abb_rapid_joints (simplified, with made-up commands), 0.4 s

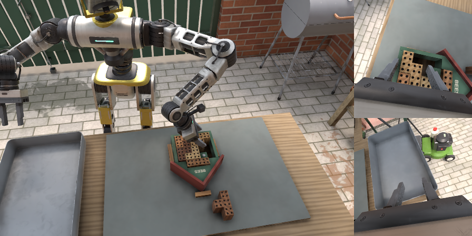R joints 18 60 -3 136 -127 91 38, 427 -301 203, 64 3 -77, 5 -100 0, 45. L joints 104 59 -124 109 -108 97 151, 387 402 95, -10 56 -82, 98 17 0, 72. Torso joints 447. Base. Camera 973 307 916, -64 -1 -77, -3 100 2
T_ROB_R: MoveAbsJ [17.7,60.1,-2.7,135.7,-126.9,91.1,37.5], v10, fine, tool0;
T_ROB_R: g_MoveTo 45.5;
T_ROB_L: MoveAbsJ [103.7,59.0,-123.9,109.2,-108.2,97.0,150.9], v10, fine, tool0;
T_ROB_L: g_MoveTo 72.2;
Set_torso [447.1];
Set_base [0.0,0.0,0.0];

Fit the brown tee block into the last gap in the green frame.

T_ROB_R: MoveAbsJ [17.8,60.1,-2.8,135.7,-126.9,91.1,37.5], v10, fine, tool0;
T_ROB_L: MoveAbsJ [108.2,59.6,-123.4,107.2,-115.5,94.0,129.9], v200, fine, tool0;
